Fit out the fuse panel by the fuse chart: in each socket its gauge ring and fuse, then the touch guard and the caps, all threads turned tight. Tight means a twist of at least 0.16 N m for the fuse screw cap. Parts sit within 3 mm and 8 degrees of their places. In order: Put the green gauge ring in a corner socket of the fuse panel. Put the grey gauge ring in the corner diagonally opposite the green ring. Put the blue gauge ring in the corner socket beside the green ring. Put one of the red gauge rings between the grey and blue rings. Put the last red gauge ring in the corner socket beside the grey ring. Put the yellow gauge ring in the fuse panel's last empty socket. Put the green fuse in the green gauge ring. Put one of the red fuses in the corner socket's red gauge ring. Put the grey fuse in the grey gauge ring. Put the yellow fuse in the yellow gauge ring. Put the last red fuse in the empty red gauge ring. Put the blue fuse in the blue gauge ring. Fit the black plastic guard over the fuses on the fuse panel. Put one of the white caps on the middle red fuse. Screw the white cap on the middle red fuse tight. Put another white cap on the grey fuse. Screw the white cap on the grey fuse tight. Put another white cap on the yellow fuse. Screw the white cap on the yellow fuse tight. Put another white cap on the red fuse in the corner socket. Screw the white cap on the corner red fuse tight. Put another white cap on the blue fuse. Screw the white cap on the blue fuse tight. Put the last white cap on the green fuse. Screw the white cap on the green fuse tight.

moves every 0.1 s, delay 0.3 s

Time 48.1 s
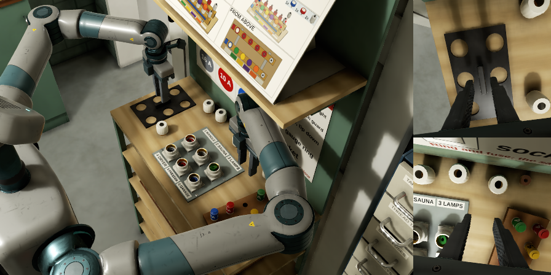C550 R527783453502600501554500416040e536715370 L457790537501600500553500415029e373723549

R554500453
R553502455501500499500e502504464
R546510461e501505471
R536517469
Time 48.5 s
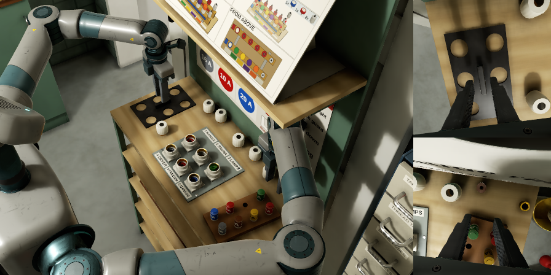C550 R549783436502600502554500416040e539717350 L457790536501600500553500415029e373723549

R522519480
R511516490
R504510496
hold
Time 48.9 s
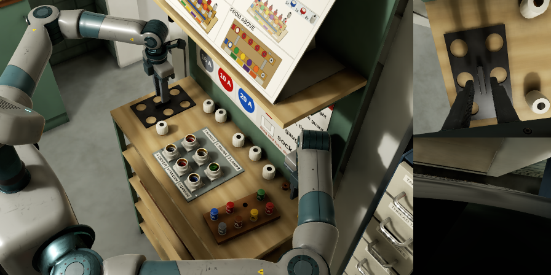C550 R561787425502600503554501416040e539719341 L458790536501600500553500415029e373723549

hold
hold
hold
R499499499
